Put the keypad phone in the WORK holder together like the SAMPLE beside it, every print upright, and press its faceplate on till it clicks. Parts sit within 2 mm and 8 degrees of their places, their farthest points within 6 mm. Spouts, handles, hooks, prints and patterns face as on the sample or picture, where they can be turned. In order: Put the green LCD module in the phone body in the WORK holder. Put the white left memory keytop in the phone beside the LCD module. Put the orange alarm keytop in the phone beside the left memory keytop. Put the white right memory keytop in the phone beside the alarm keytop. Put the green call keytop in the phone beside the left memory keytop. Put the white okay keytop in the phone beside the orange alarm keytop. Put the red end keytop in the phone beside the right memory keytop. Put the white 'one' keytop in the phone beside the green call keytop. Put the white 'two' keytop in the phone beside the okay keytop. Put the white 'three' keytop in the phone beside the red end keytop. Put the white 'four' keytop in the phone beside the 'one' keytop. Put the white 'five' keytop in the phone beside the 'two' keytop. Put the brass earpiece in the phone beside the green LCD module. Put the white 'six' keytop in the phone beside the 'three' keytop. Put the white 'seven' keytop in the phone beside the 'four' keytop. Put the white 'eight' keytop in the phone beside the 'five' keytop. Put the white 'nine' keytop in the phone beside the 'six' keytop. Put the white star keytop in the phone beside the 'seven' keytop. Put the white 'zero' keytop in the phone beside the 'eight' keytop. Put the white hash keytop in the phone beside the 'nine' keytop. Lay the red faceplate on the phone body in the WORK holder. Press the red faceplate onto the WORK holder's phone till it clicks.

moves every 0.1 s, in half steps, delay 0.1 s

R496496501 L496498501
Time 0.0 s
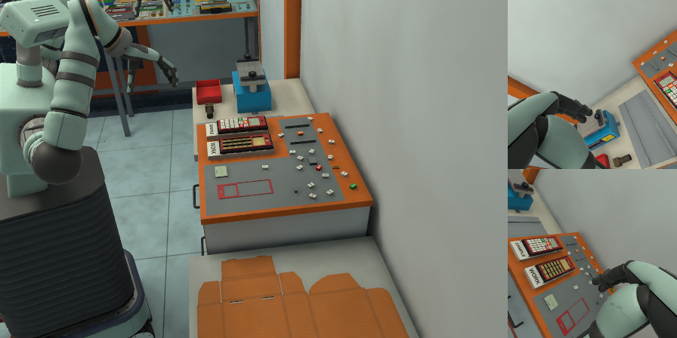C537 R438615484500600500591500541081t513490603i518589604m503590605e399626429 L426601574500600500409500459080t513510603i518411604m503410605e358587615

R494490500 L494490500
R491476498499500498500e491480496 L492474500499500498500e490476492
R489460499e483458492 L489458499e481456491
R487446499e477442492 L487446499501500498500e484448486
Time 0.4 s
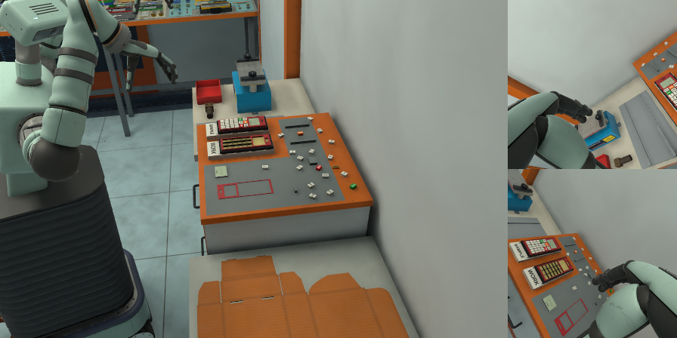C537 R438612484500600500591500541081t513490603i518589604m503590605e398624429 L426597574500600500409500459080t513510603i518411604m503410605e356585614

R491444498e476438496 L492446500e492454484
R498450501502500499500e478442494 L499452502e494458485
R501460504e478448494 L503460503e496460491
R501462504e478446494 L503462503e498462492
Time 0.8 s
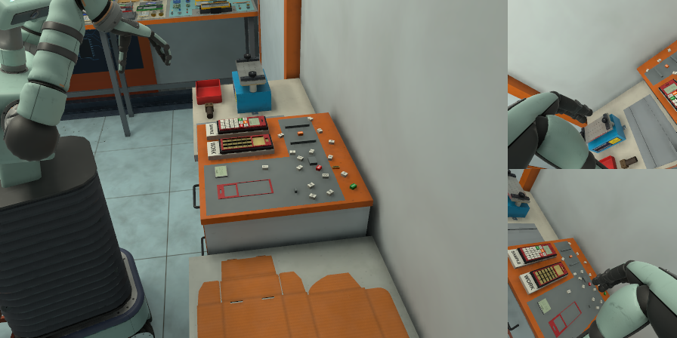C537 R437600484501600501591499541081t513490603i518589604m503590605e393611428 L424586573501600501409501459080t513510603i518411604m503410605e352574611

R501460502e478446494 L499462502e496462493
R498460501e478444495 L497462503e498464492
R497462503498500501500e476444496 L499464502500500500500e500466494
R499472504e480448495 L501474504e504468499
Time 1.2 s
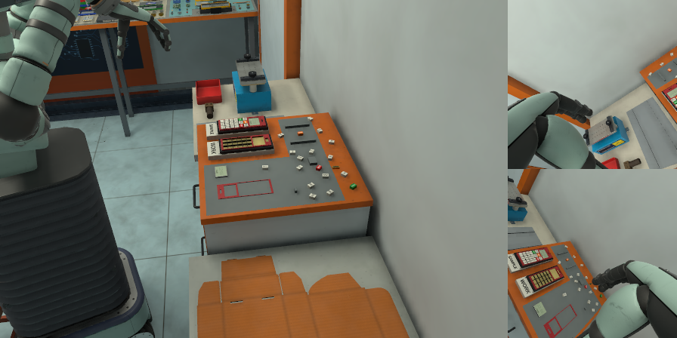C537 R437592484501600501591499541081t513490603i518589604m503590605e388598426 L425578574501600501409501459080t513510603i518411604m503410605e351565609

R503488503e486470495 L503490503498500501500e505484503
Re495492497 L503500503
R501500502
L498496501500500500500
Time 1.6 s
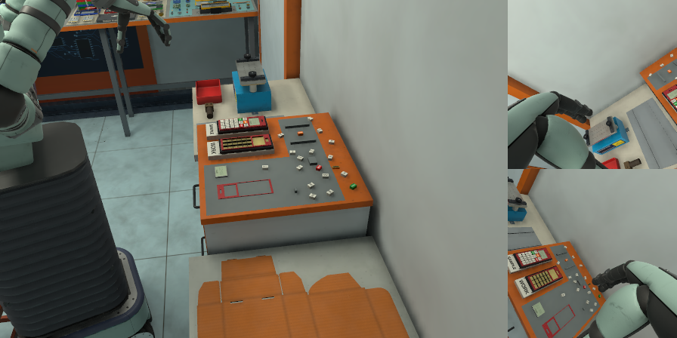C537 R438591484500600500591500541081t513490603i518589604m503590605e385591426 L426576574500600500409500459080t513510603i518411604m503410605e351561610

L494494500
hold
L492494502 B501497498
B503490495
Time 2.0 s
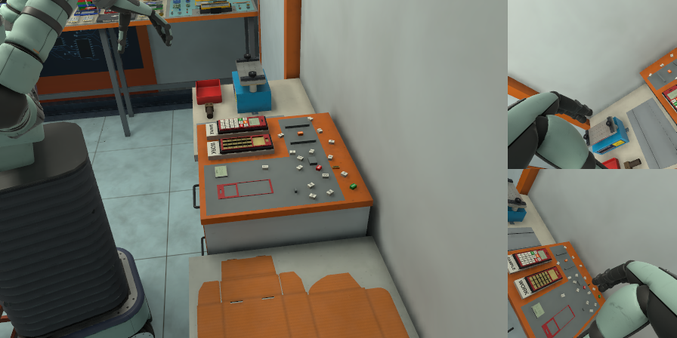C537 R438591484500600500591500541081t513490603i518589604m503590605e385591426 L426576574500600500409500459080t513510603i518411604m503410605e351561609

B506482492
B508475489
B511467485
B513460482
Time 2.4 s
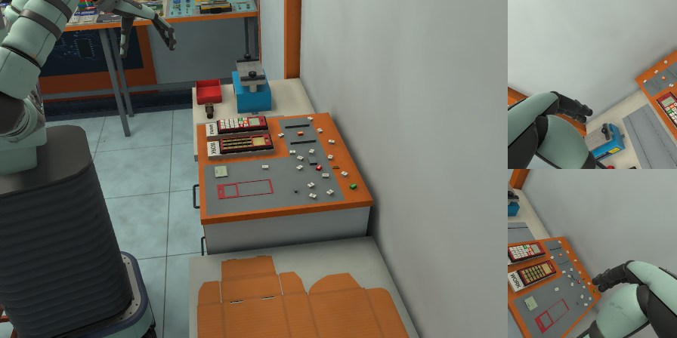C537 R443590475500600500592500538081t513490603i518589604m503590605e387591418 L433576565500600499408500462080t513510603i518411604m503410605e358561603

B514455480
B516450477
B517445475
B518440473
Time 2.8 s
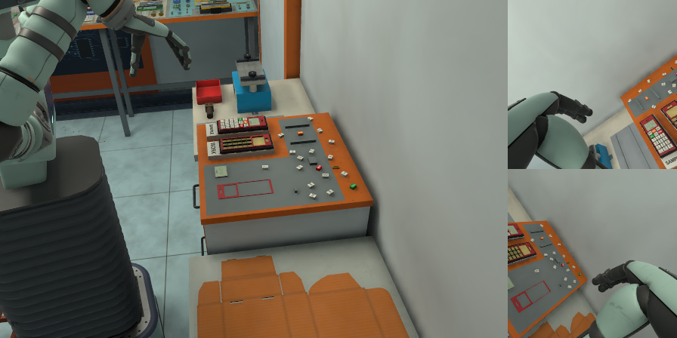C537 R453590450500600500595500532081t513490603i518589604m503590605e394591399 L450576540500600500405500468080t513510603i518411604m503410605e376561585

B519437471
B520435470
B520434470
B521433470
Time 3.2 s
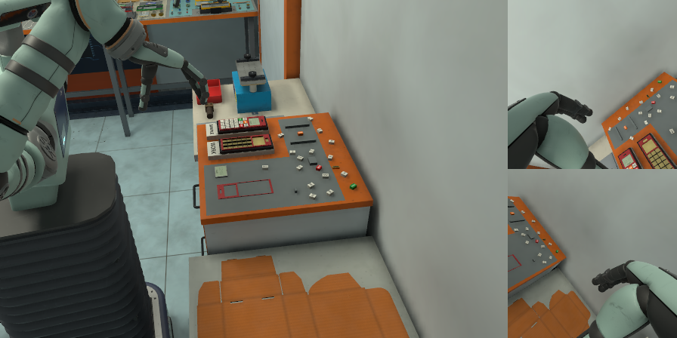C537 R465591415500600500597500524081t513490603i518589604m503590605e400591371 L469576505500600500403500476080t513510603i518411604m503410605e399561557

B521434470
B520436471
B519438471
B518441473
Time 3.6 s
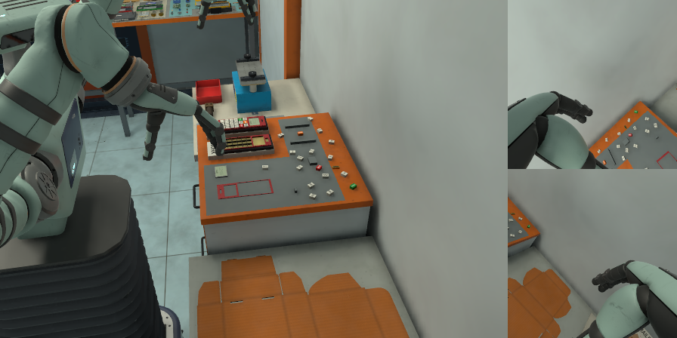C537 R473591378500600500599500515081t513490603i518589604m503590605e405591340 L486576468500600500401500485080t513510603i518411604m503410605e421561527

B517445475
B516449477
B514455479
B512461482
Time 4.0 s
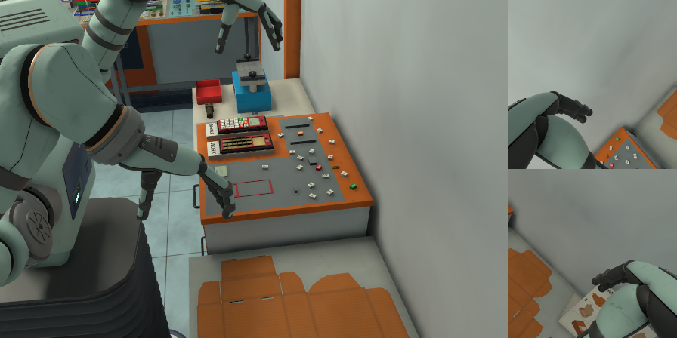C537 R477591348500600500600500507081t513490603i518589604m503590605e406591314 L496576436500600500400500493080t513510603i518411604m503410605e437561499

B510468486
B508475489
B506482492
B503490495
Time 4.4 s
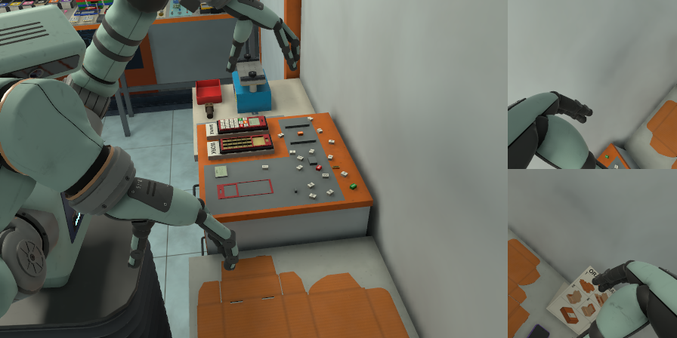C537 R478591331500600500600500503081t513490603i518589604m503590605e406591299 L501576419500600500400500497080t513510603i518411604m503410605e445561482

hold
hold
hold
hold
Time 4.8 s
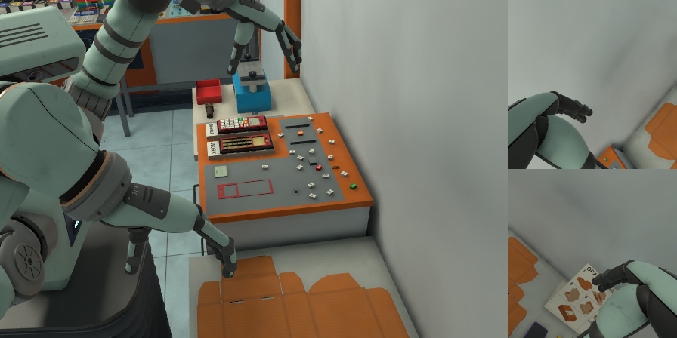C537 R478590330500600500600500502081t513490603i518589604m503590605e406591296 L501576417500600500400500498080t513510603i518411604m503410605e446561479

hold
L499498496
Lm500503500
Li498500500m500520498
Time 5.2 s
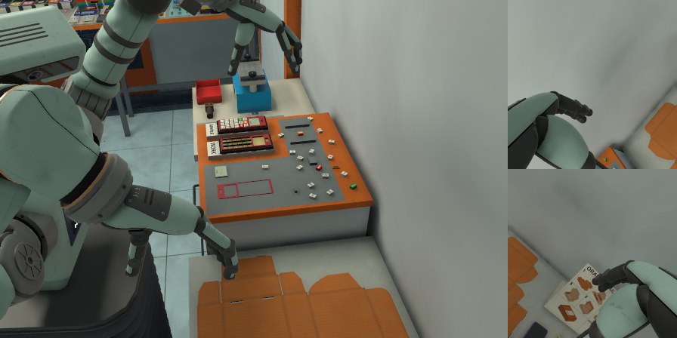C537 R478591329500600500600500502081t513490603i518589604m503590605e406591296 L502576416500600500400500498080t513510603i518411604m503411605e447561478

Li496500500m500543483
Li496500500m501547463
Li497500500m502531463
Lm502512476
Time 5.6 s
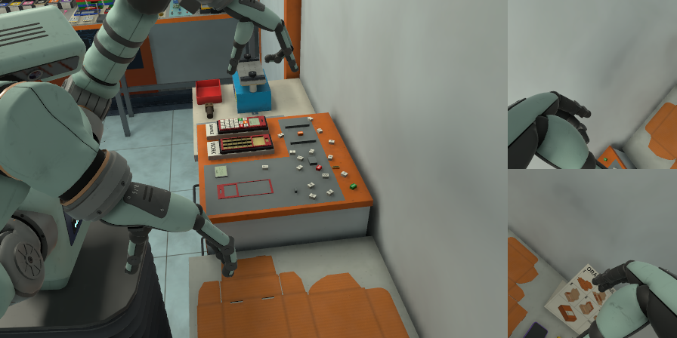C537 R478590330500600500600500502081t513490603i518589604m503590605e406591296 L502576417500600500400500498063t513510603i514411604m504458581e446561479

hold
Lm500501495
hold
L499498504
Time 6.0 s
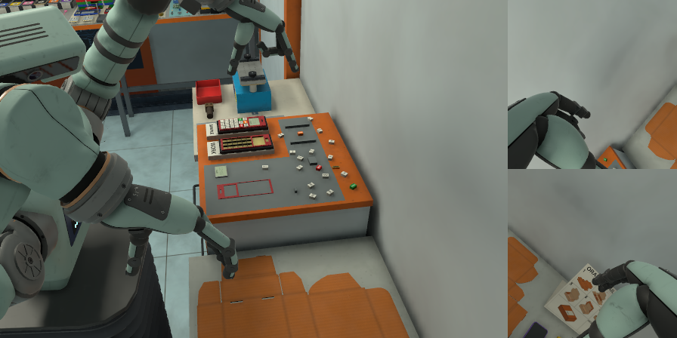C537 R478591329500600500600500502081t513490603i518589604m503590605e406591296 L502576417500600500400500498061t513511603i513411604m505463564e446561478

L503498503497500497500m500500499
L510500499494500493500
L520502497494502491500
L530502496491504488500e508506508
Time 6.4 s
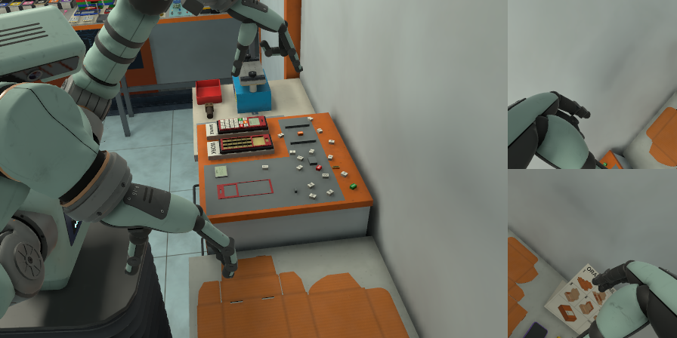C537 R478590329500600500600500502081t513490603i518589604m503590605e406591296 L504576417503600497400503498061t513511603i513411604m505463563e447562479

L538502496487506483500e508506514
L542500495486508479500e511512518
L548500494487510473500e516516521
L554498492486516469500e517518525
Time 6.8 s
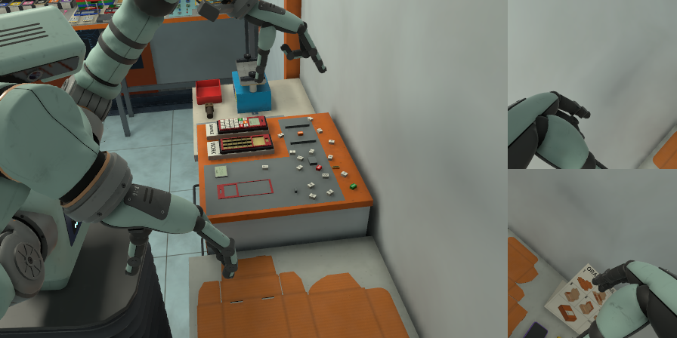C537 R478591329500600500600500502081t513490603i518589604m503590605e406591296 L514577414516598488401517502061t513511603i513411604m505463563e449563482

L555494488486522464500e517518526
L552494486487526460500e518522530
L543490484488532456500e517522533
L532492479492540453500e517526535
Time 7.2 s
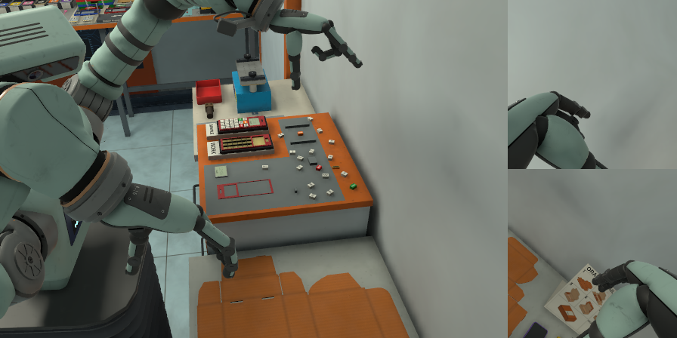C537 R478591329500600500600500502081t513490603i518589604m503590605e406591296 L527576411539588474411544516061t513511603i513411604m505463563e453567488

L521494478497546449500e518528537
L510494485502550444500e518532543
L499494498510554437500e517536549
L488502509518556433500e514538552
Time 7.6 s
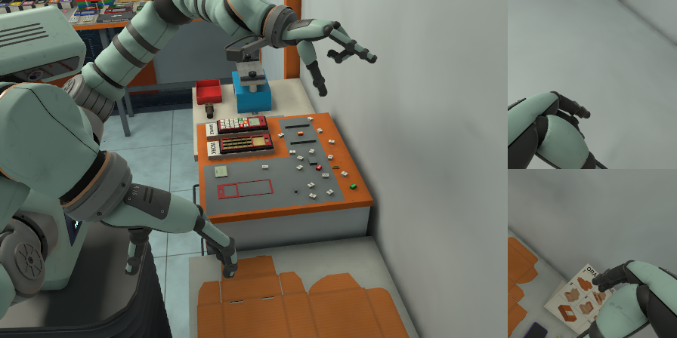C537 R478590329500600500600500502081t513490603i518589604m503590605e406591296 L532575406559569457446573542061t513511603i513411604m505463563e456573496

L471522516524558434500e510540553
L453548519533562437500e506542552
L439576527541566444500e503542551
L427600538544566449500e497536550
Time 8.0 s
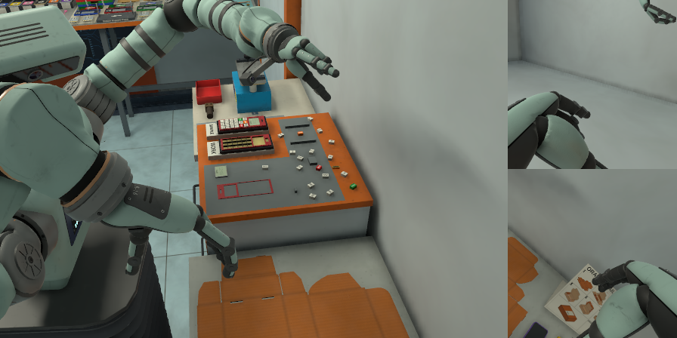C537 R478591330500600500600500502081t513490603i518589604m503590605e406591296 L525582408564549441509571569061t513511603i513411604m505463563e457581508

L421622554550566456500e494536549
L419638571555568465500e491536546
L420646589559566472500e490532540
L425648607561562482500e488534540
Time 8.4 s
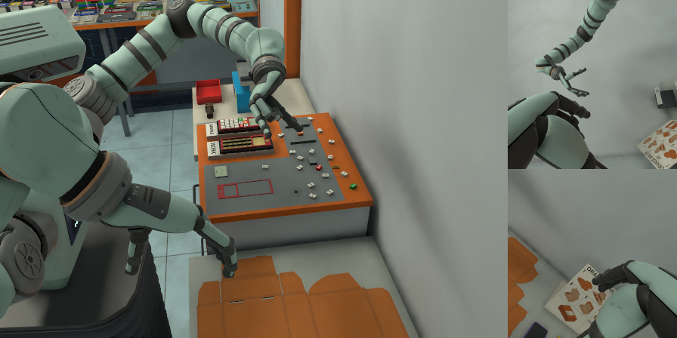C537 R478591329500600500600500502081t513490603i518589604m503590605e406591296 L507610421548555432563532571061t513511603i513411604m505463563e456589520

L429640622563558489500e487532537
L433630631561552496500e484526533
L436614635561544503500e483526531
L442594633558538509500e482520527
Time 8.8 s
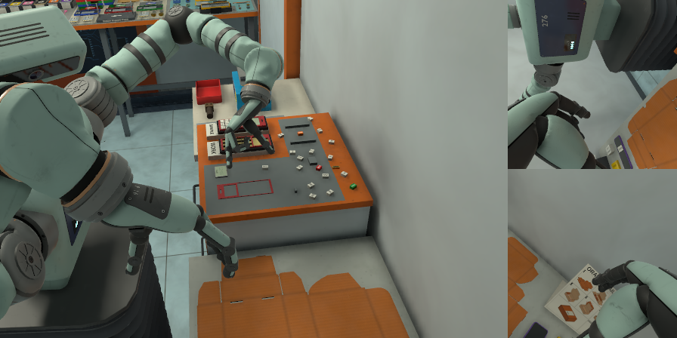C537 R478590330500600500600500502081t513490603i518589604m503590605e406591296 L492641448528580447589499546061t513511603i513411604m505463563e451596530

L447576630555532512500e485520523
L453560620551526513500e487520520
L458544608547520512500e488514516
L460532593541516514500e488514516
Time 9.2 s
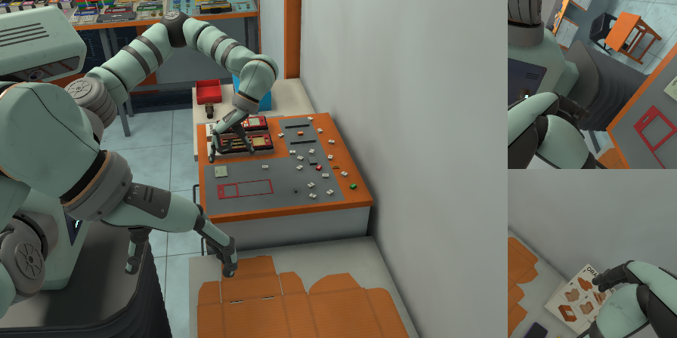C537 R478590330500600500600500502081t513490603i518589604m503590605e406591296 L480658476512597477597494523061t513511603i513411604m505463563e447601536

L465522580535512514500e489512513
L469516564530508511500e494510508
L476510550523504508500e494510508
L483504536516502506500
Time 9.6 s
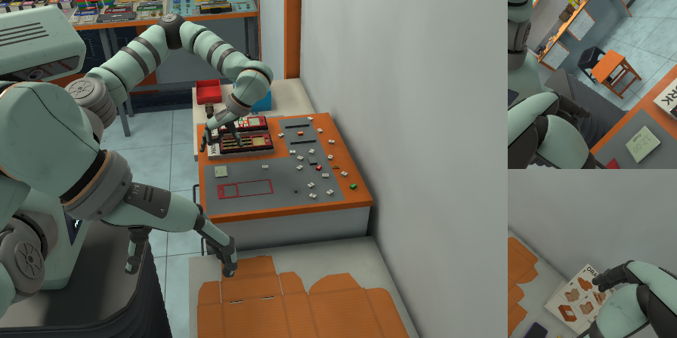C537 R478590330500600500600500502081t513490603i518589604m503590605e406591296 L473663493502600500599498514061t513511603i513411604m505463563e443603540

L487502522512502505500
L494500510
L499498502
hold
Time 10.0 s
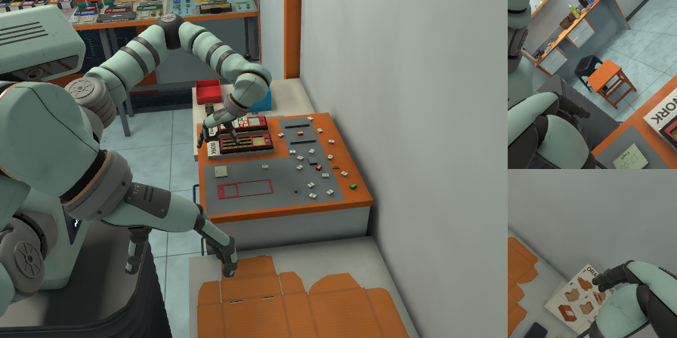C537 R478590330500600500600500502081t513490603i518589604m503590605e406591296 L471664497499600507599500513061t513511603i513411604m505463563e442604540

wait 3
L496496501
L494494502
hold
hold
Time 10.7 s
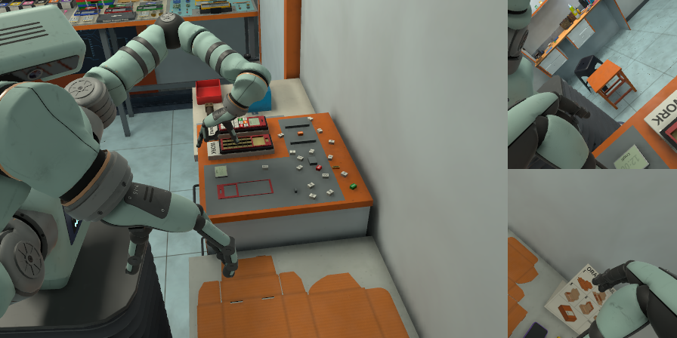C537 R478590330500600500600500502081t513490603i518589604m503590605e406591296 L471663497499600507599500513061t513511603i513411604m505463563e442604541

hold
Lt500495501i500505501
L499500498t500491500i499510499
Lt500489496i500512494
L498498501t500487489i500514487
Lt500488487i500511488
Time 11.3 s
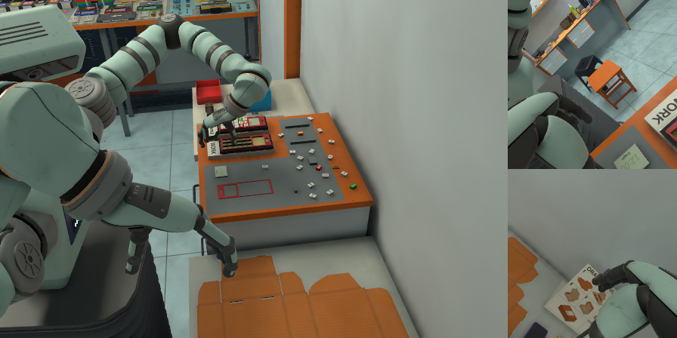C537 R478590330500600500600500502081t513490603i518589604m503590605e406591296 L471664497499600507599500513044t513500602i513424601m505463563e442604540

Lt500491492i500503496
Lt500491499i501507499m500500499
Lt500501500i500500499m501500500
Lt500498499i500503499m500500499
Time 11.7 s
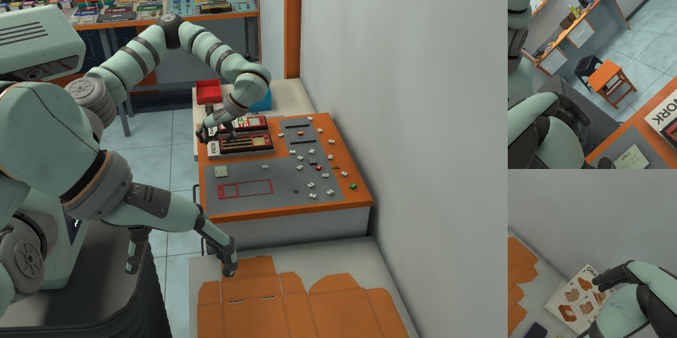C537 R478590330500600500600500502081t513490603i518589604m503590605e406591296 L471664497499600507599500513027t513488593i513433594m505463562e442604540

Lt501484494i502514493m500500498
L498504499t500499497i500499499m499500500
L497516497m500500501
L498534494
